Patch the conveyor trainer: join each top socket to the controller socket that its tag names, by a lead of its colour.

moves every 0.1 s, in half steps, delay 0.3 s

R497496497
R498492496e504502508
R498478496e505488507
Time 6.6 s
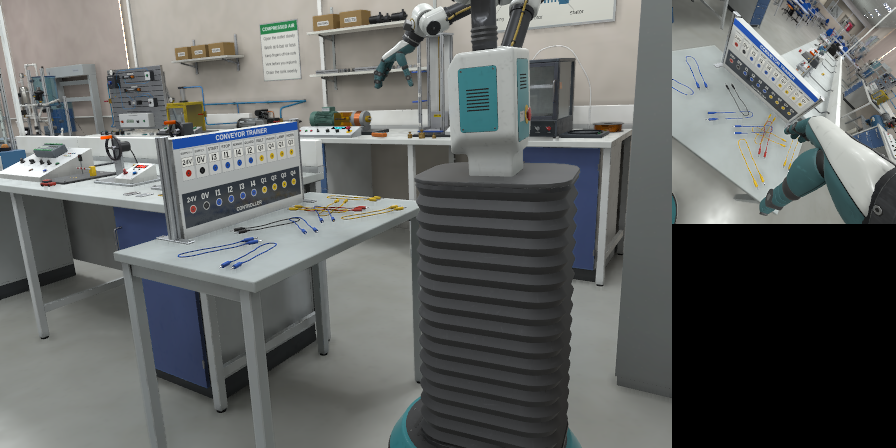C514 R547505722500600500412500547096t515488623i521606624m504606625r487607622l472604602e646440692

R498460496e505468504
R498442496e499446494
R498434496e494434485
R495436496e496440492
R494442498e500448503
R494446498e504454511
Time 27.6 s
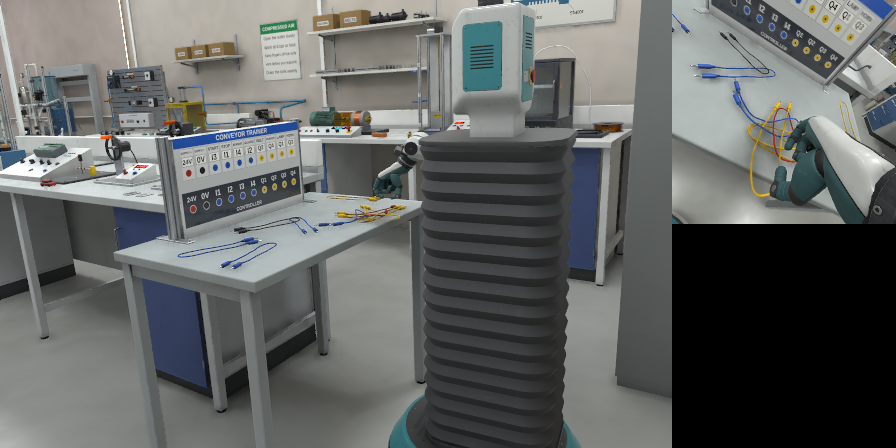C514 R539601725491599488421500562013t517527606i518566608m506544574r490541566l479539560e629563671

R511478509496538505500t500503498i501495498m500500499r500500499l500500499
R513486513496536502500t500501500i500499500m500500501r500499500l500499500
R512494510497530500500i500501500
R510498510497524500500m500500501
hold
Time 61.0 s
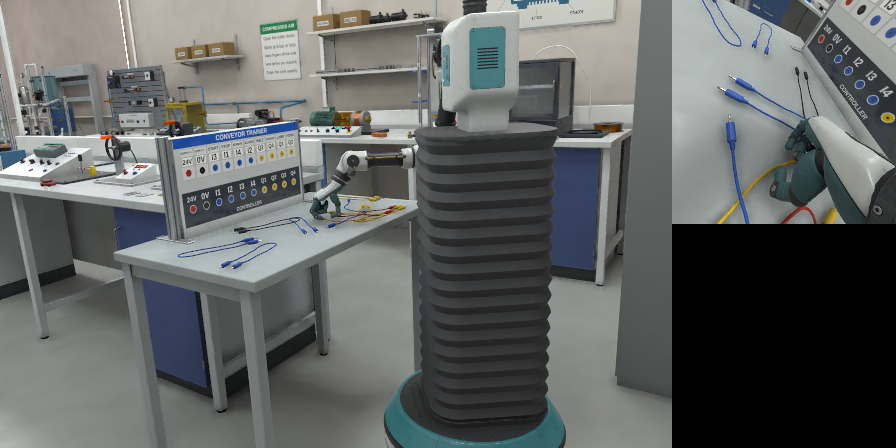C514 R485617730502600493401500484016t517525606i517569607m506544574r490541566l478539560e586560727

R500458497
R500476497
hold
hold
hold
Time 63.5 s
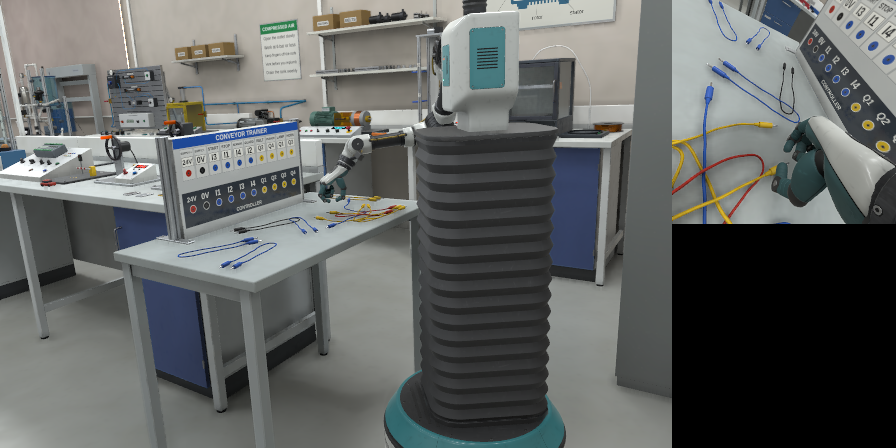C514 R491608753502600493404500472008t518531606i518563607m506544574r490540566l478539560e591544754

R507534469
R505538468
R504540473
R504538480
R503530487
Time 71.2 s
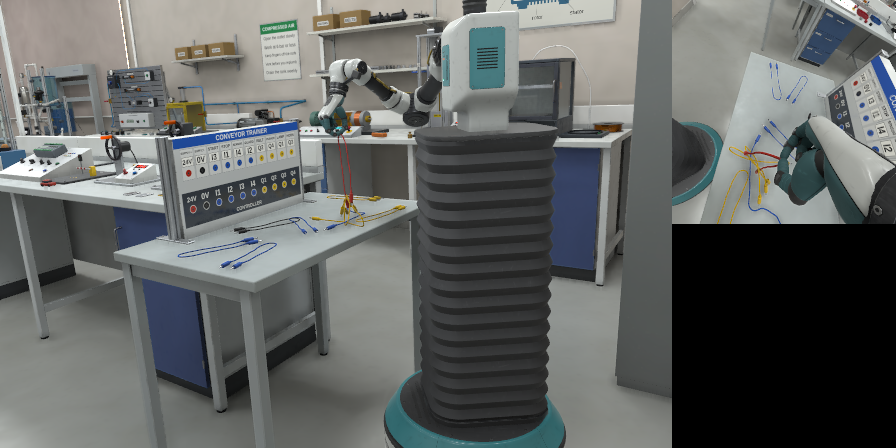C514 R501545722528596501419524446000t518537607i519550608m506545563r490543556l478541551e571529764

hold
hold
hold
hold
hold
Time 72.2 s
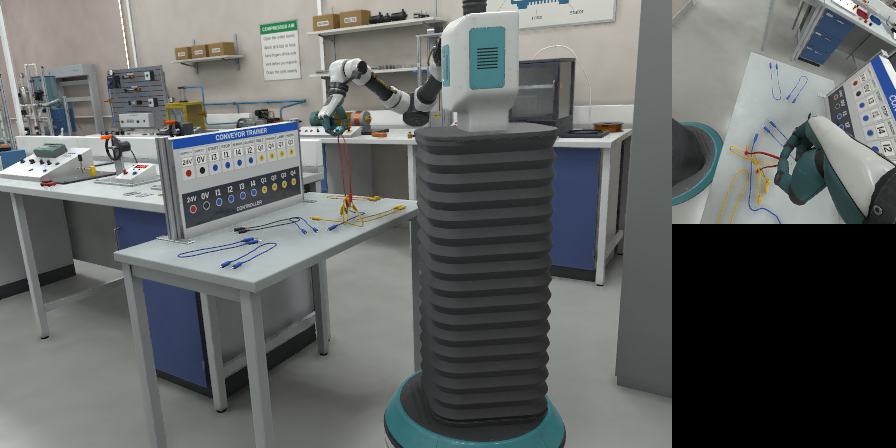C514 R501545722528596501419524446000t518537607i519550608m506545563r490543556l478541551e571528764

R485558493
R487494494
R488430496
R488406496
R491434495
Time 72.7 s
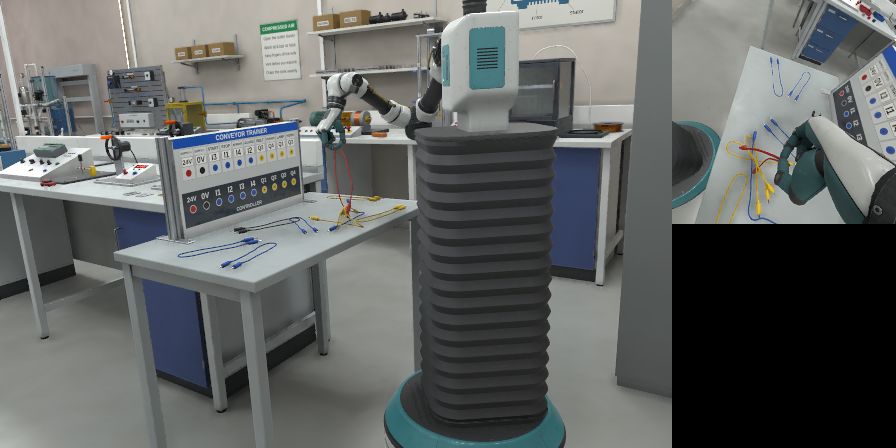C514 R498557721529596500419524446000t518537607i519550608m506545563r490543556l478541551e571540754

R494502495
R498558496
R505580497
R508556499
R504488498
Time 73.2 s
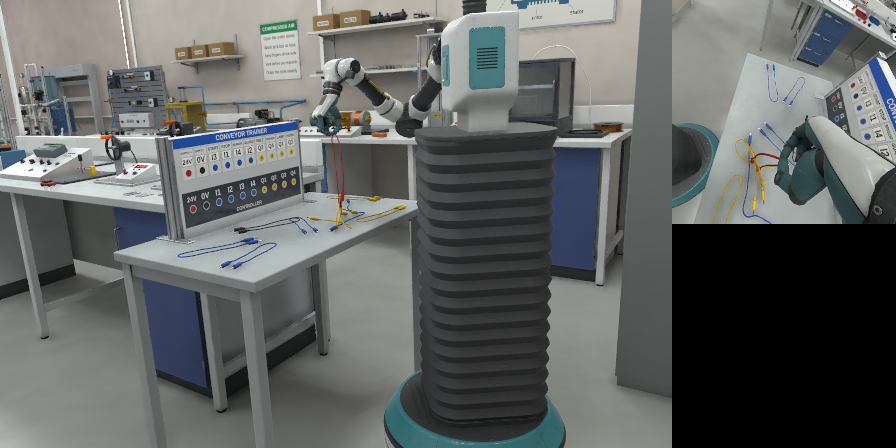C514 R496546721528596501419524446000t518537607i519550608m506545563r490543556l478541551e564537754

R500426497
R493404497
R491424495
R494460495500500500500
hold
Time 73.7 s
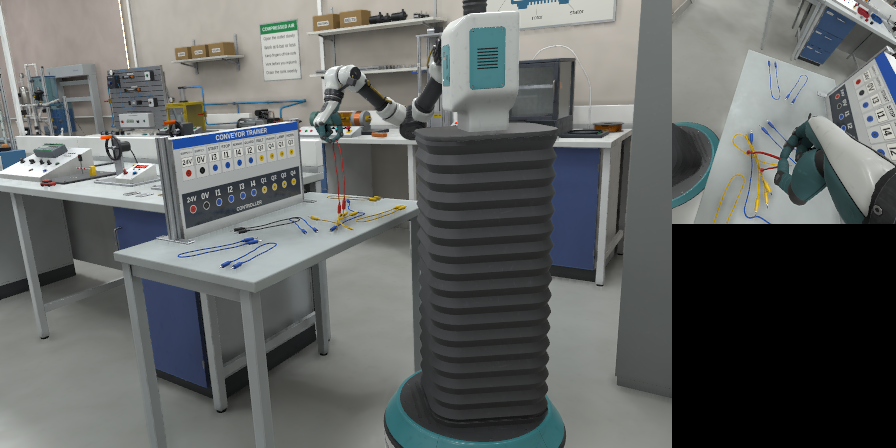C514 R496547721528596501419524446000t518537607i519550608m506545563r490543556l478541551e567539753

hold
hold
hold
hold
hold
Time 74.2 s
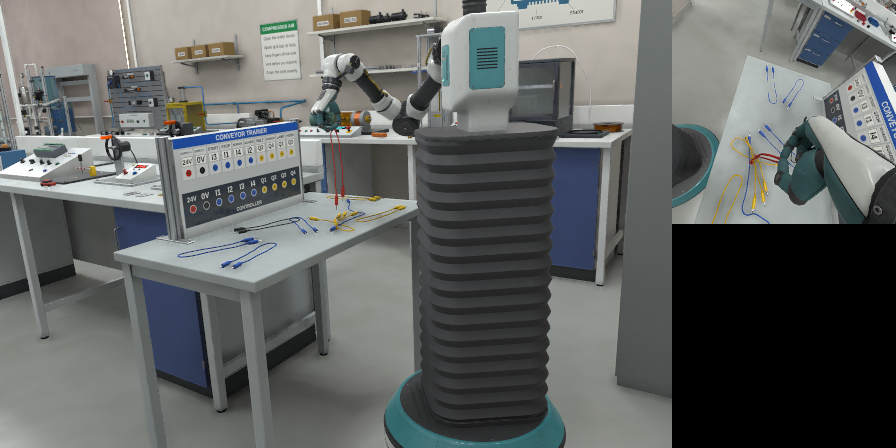C514 R495540721528596501419524446000t518537607i519550608m506545563r490543556l478541551e561535755

R499498494
hold
hold
R501496498
hold
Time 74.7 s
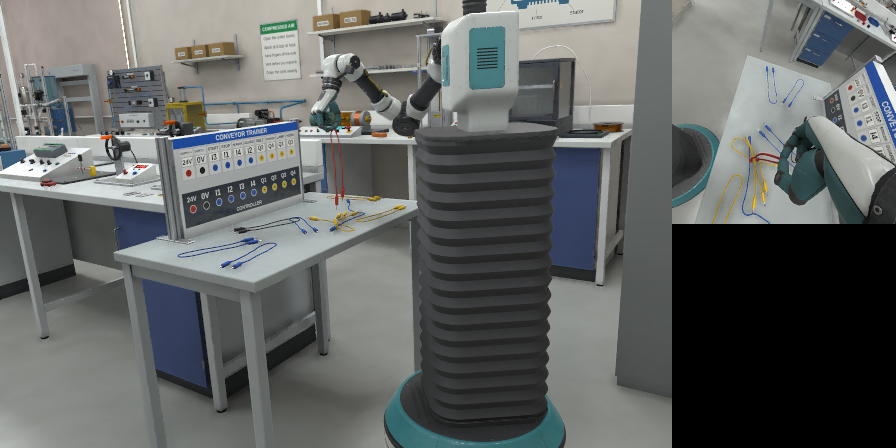C514 R495540720528596501419524446000t518537607i519550608m506545563r490543556l478541551e561535754

hold
hold
hold
hold
hold
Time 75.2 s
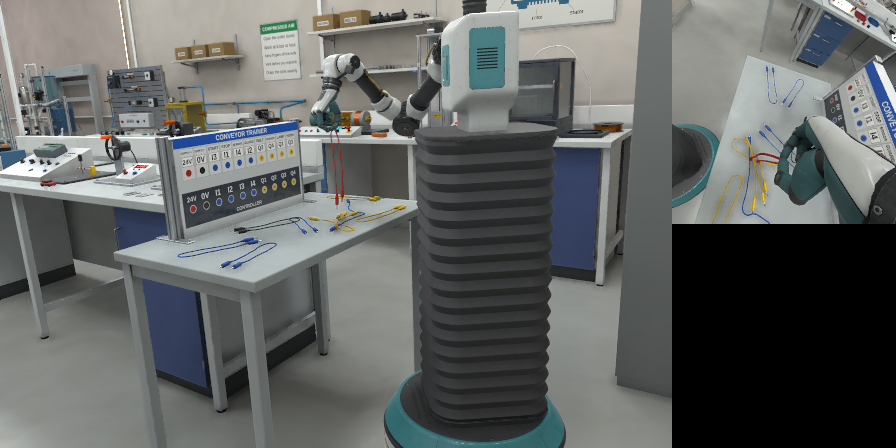C514 R495540721528596501419524446000t518537607i519550608m506545563r490543556l478541551e561535754

hold
hold
hold
hold
hold
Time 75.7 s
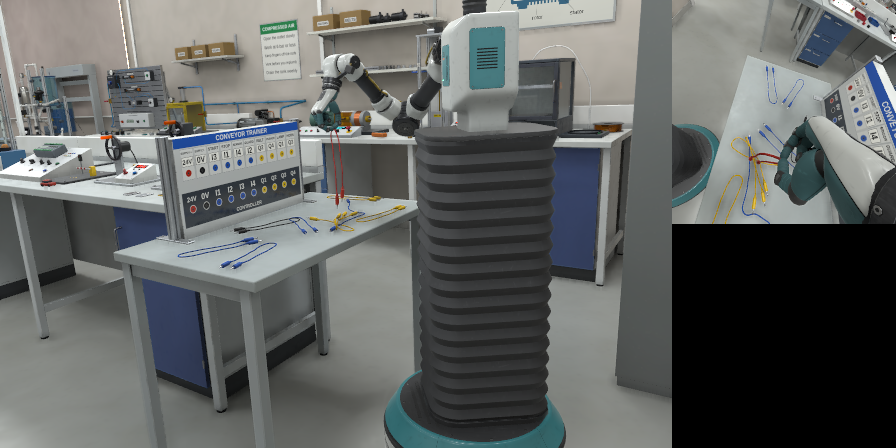C514 R495540721528596501419524446000t518537607i519550608m506545563r490543556l478541551e561535754

R499498494
R498498478498494506500
R495500458496490512500
R495502437492484517500
R493504425489482520500
R490506420485482521500
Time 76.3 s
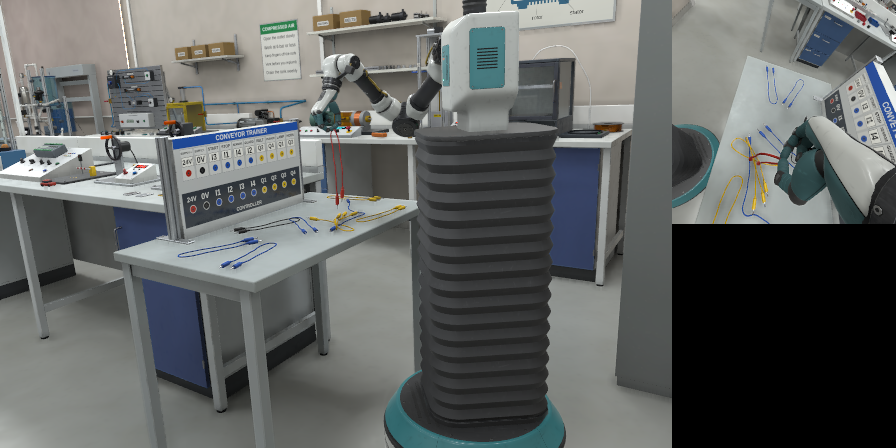C514 R495540720527596501419523446000t518537607i519550608m506545563r490543556l478541551e561536753

R488506419485484521500
R486506419482484519500
R484506421482484516500
R480508422480486515500
R479508421480488512500
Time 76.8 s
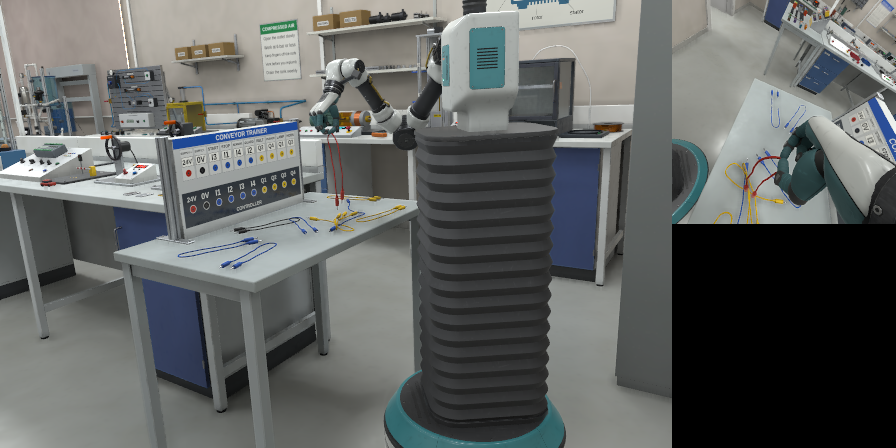C514 R493542703512599494425505434000t518537607i519550608m506545563r490543556l478541551e559548739

R478508423480488509500
R475506423481486508500
R471506425482486503500
R467504427483486502500
R467504427483486499500
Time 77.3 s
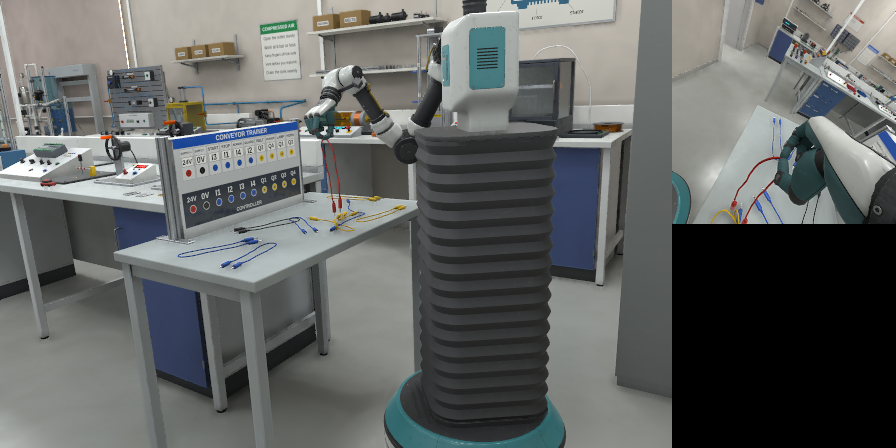C514 R488544684503598479434486426000t518537607i519550608m506545563r490543556l478541551e557556717

R464502427484486497500
R464500427485486496500
R464498427485486496500
R464500427487486494500
R462504429488486493500
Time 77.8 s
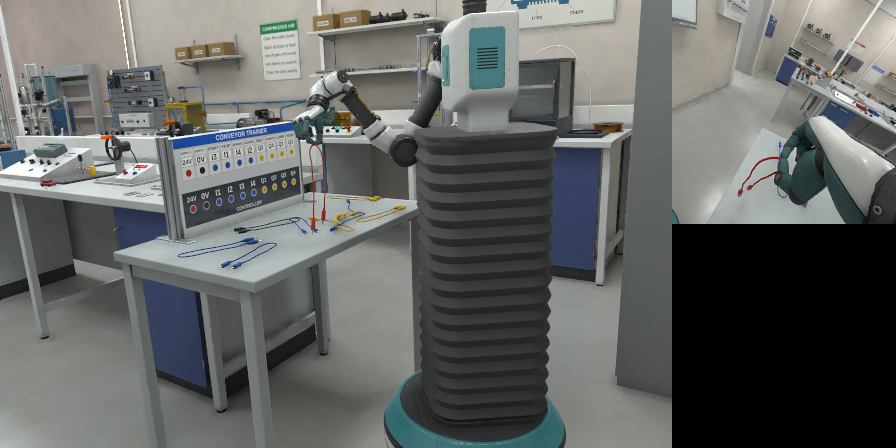C514 R480546667506594466443475422000t518537607i519550608m506545563r490543556l478541551e551556698

R461508430489488491500
R461516430490490490500
R465528436490492490500
R468540441492496491500
R476554450495500491500
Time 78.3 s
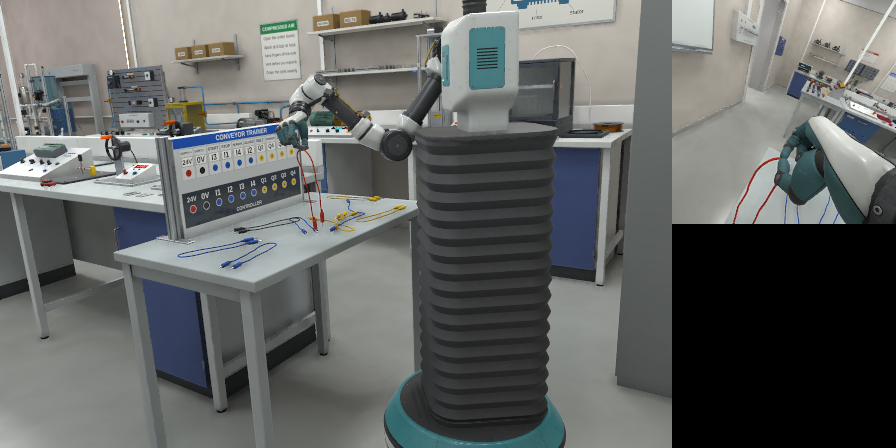C514 R471547650516589457451470419000t518537607i519550608m506545563r490543556l478541551e543550686

R485562462499502492500
R500568484502502494500
R513568506504500495500
R529558528507498498500
R537546543510496500500
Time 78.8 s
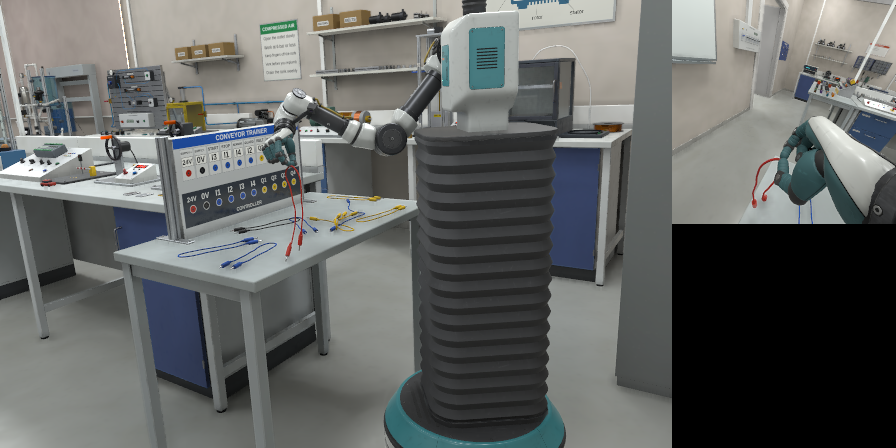C514 R464558637525585453451470418000t518537607i519550608m506545563r490543556l478541551e539545679

R543536552512496502500
R544532556513496503500
R544532556512498504500
R544532556512498504500
R543536555512500504500
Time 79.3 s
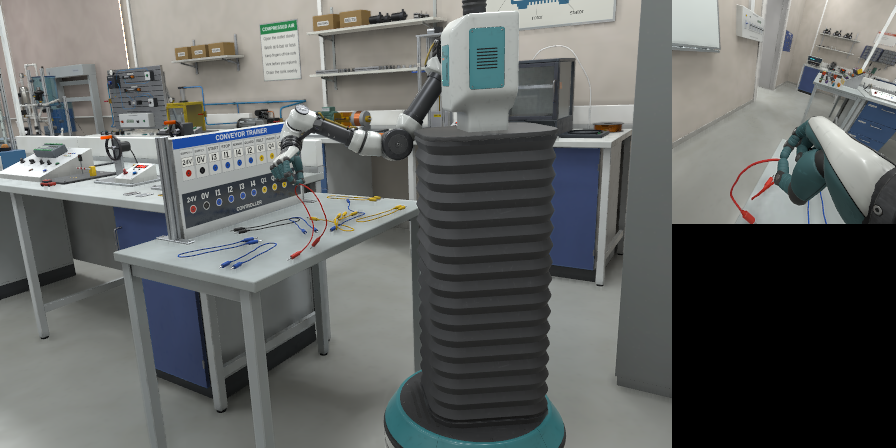C514 R470572644527587459452475416000t518537607i519550608m506545563r490543556l478541551e544550683

R541540554513502503500
R539546550513504503500
R536550547513504503500
R535554543512504504500
R534556540510504503500
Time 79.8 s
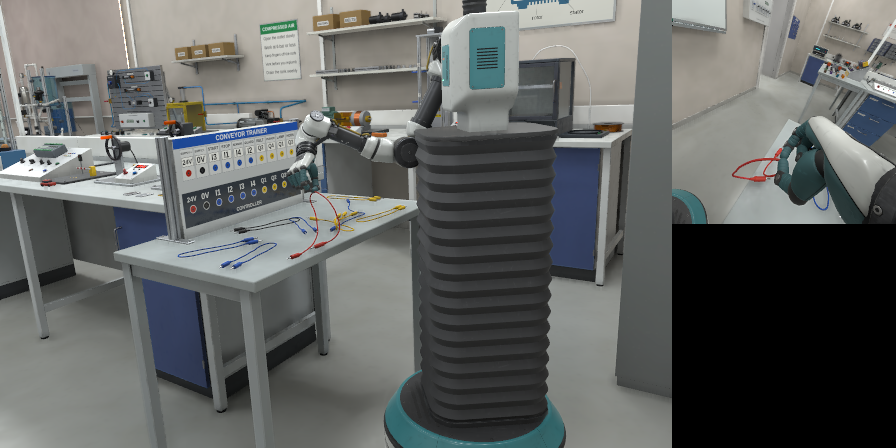C514 R480581658524591467453482414000t518537607i519550608m506545563r490543556l478541551e554557690

R534560538510506503500
R531562538510506503500
R528564535509506505500
R526564534509504505500
R528566533507504503500
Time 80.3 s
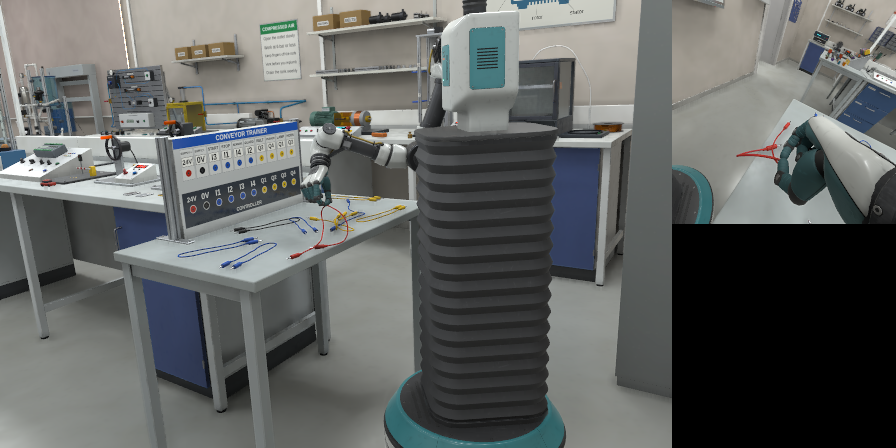C514 R487594669521595475450489414000t518537607i519550608m506545563r490543556l478541551e565562696

R526566531507504503500
R523558529506506505500
R518546522506504505500
R511526512
hold
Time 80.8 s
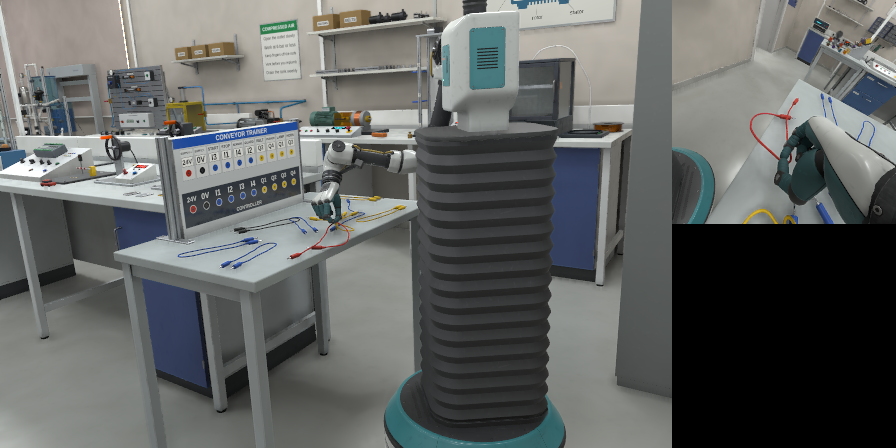C514 R494610678517597481447492416000t518537607i519550608m506545563r490543556l478541551e575564701

hold
hold
hold
Rt501507496i501496496m500500502r500499502l500499501
Rt500495499i499510499m500500504r500499504l501498505
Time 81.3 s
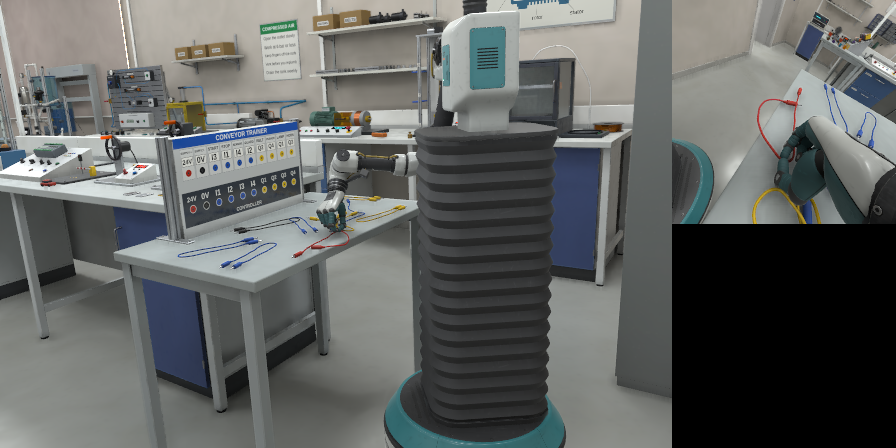C514 R496617681515597483445493416000t518537607i519550608m506545563r490543556l478541551e578565703

Rt499488500i497519500m500498508r500498508
Rt499485502i497520501m500499509l500499504
Ri498512501
Rt500496500m500500504r500500502l500500502
Rr500500502
Rm500500501l501500502
